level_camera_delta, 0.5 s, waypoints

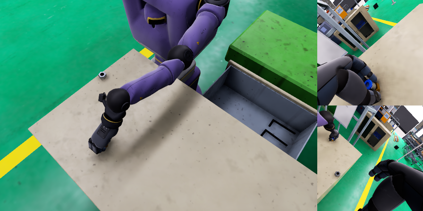R -210 438 766, 0 100 0, -67 0 -74, 83, tips 17 -11 104, 26 92 107, 7 92 107. L -192 724 276, 1 100 0, 62 -1 78, 16, tips 17 -23 106, 26 -54 107, 7 -54 107. Camera 1742, 0 86 51, 100 0 0

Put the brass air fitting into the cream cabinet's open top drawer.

R500500500500500500500 L500487500500500500484t501487496i500507497m500504498
